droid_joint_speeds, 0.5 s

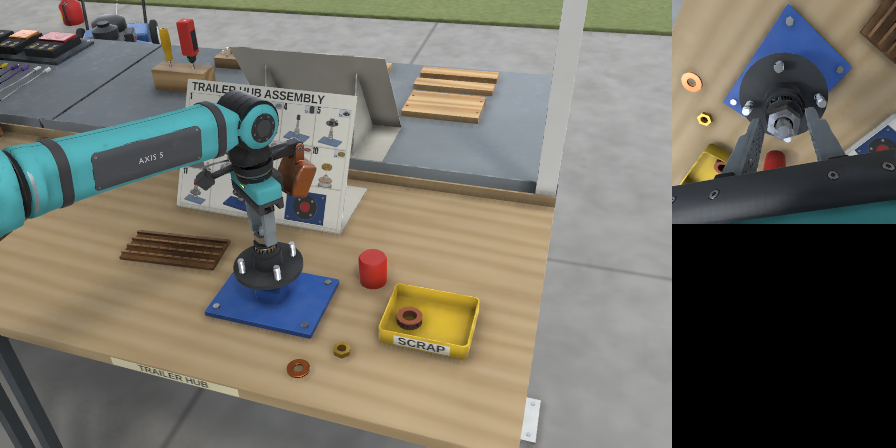R joints 21 -1 100 0 81 14, 604 -211 168, 0 0 -100, 57 82 0, 47. Base. Camera -200 -740 863, 73 35 -59, 39 -92 -6

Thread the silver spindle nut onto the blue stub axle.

[0.00, 0.00, 0.00, 0.00, 0.00, -2.05, 0.57, 0.000, 0.000, 0.000]
